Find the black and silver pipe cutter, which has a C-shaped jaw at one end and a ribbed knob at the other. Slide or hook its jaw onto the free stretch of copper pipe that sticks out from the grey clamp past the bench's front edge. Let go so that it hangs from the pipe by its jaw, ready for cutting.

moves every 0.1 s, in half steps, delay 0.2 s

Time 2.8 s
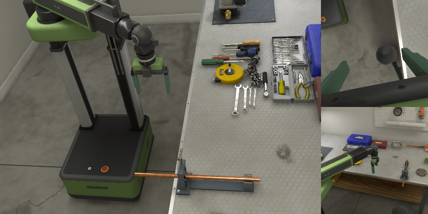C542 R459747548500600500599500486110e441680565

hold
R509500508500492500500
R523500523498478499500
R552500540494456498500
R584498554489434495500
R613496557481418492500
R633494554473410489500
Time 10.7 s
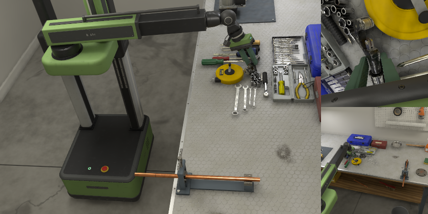C542 R570791634540590483421543543027e518731647

hold
R501498498
R501486498e503484499
R498466499e500468500
R498448499e497452501
R500436500502502501500e494446501
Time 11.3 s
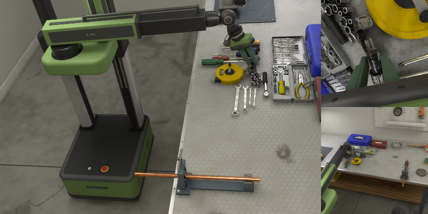C542 R570790634540590482421544543024e518730647

R500432500e493444503
R497432501e493446503
R498440499e499446502
R500452500e507450497
hold
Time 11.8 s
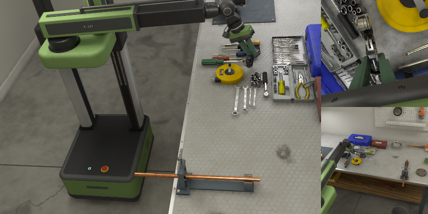C542 R570778634541589482422545544019e518718647

R500488500
hold
hold
hold
R486498485
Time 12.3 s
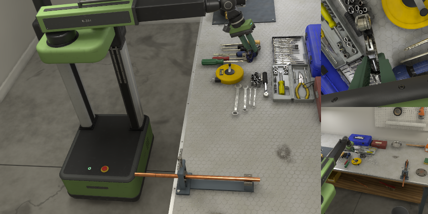C542 R570772634540590483421543544019e519712647

R471498468500504500500
R447498443500508500500
R429498426500512500500
R417498412499512502500
R411498403497514501500
R411498399494512501500
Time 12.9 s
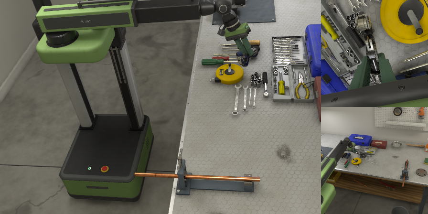C542 R563772626539590481423543547019e511712641

R413496393492510502500
R418492389486508503500
R420490386482504502500
R422486387478502504500
R424484384475500505500
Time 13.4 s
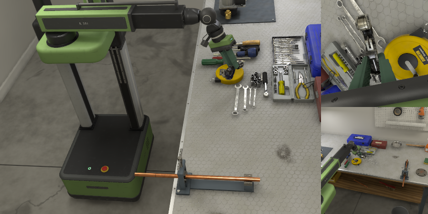C542 R544772603537589474427545551019e494712625

R424482384474498506500
R426480385471498507500
R424476384470496509500
R426472385466496511500
R423470385467496514500
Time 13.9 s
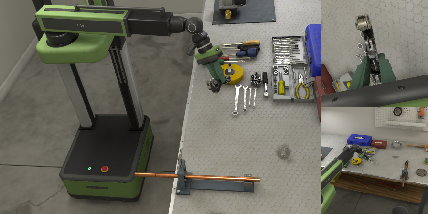C542 R527769577534585459425551542019e480712612

R423468385467496514500
R422466387466494515500
R420464390466494518500
R419462392465494520500
R417458394467496521500
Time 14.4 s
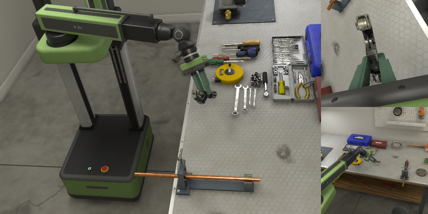C542 R510762551528575441419552527019e468712601

R416456395468496522500
R414456396467496524500
R411454399469496525500
R410452401469498528500
R408452404471498529500
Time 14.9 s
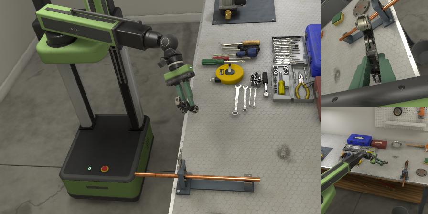C542 R491754528520563425410543512019e456712591

R407452406471500529500
R403454408474502528500
R401456411477504528500
R400458413479504527500
R396460415480506525500
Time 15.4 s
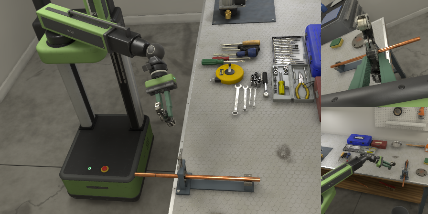C542 R471745506510548413403525503019e444712580

R393464416483508525500
R392468420485510522500
R392474424489512517500
R397480431491512513500
R414486445494512508500
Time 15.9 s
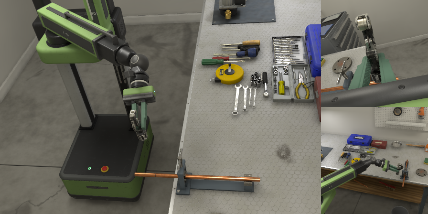C542 R448737487497537407400506505019e432712567

R439492461497510505500
R466496479
hold
hold
hold
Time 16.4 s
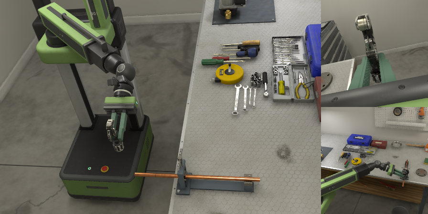C542 R430734475488533407401500513019e423712558

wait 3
R500506500e500508500
R500516500e500520500
R500530500e500532500
R500540500e500542500
R499550502e500548500
